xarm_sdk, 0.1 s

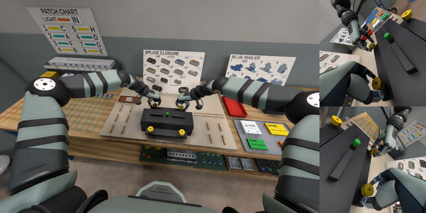R 563 -78 100, -1 0 -100, 41 91 -1, 21, tips 13 16 105, 12 63 105, 5 36 62, -9 34 55. L 564 82 100, 1 0 -100, -38 93 -1, 21, tips 13 -16 104, 13 -62 106, 5 -37 62, -9 -33 55. Base. Head 6 49. Camera 133 8 586, 65 7 -75, 10 -99 0
right.set_servo_cartesian([562.8, -78.3, 99.8, -179.6, -0.3, 155.5])
right.set_gripper_position(222)
right.move_thumb(12.7, 15.9, 104.6)
right.move_index(12.4, 62.7, 105.1)
right.move_middle(5.0, 36.3, 62.3)
right.move_ring(-8.5, 34.2, 55.4)
left.set_servo_cartesian([564.0, 82.2, 100.1, -179.6, 0.4, -157.8])
left.set_gripper_position(220)
left.move_thumb(12.7, -15.9, 104.3)
left.move_index(12.7, -62.2, 105.6)
left.move_middle(5.5, -36.5, 62.5)
left.move_ring(-8.8, -33.3, 55.3)
base.move(0.0, 0.0, 0.0)
head.move(5.9, 48.8)

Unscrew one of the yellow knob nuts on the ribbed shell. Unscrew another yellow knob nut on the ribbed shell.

right.set_servo_cartesian([562.7, -78.4, 100.0, -179.6, -0.2, 155.4])
right.set_gripper_position(209)
right.move_thumb(12.8, 17.9, 104.6)
right.move_index(12.2, 61.2, 105.1)
right.move_middle(4.9, 36.4, 61.7)
right.move_ring(-8.5, 34.4, 55.5)
left.set_servo_cartesian([563.8, 82.0, 100.2, -179.6, 0.4, -157.9])
left.set_gripper_position(206)
left.move_thumb(12.8, -17.9, 104.3)
left.move_index(12.7, -60.2, 105.5)
left.move_middle(5.4, -36.5, 61.8)
left.move_ring(-8.8, -33.4, 55.3)
base.move(0.1, 0.0, 0.0)
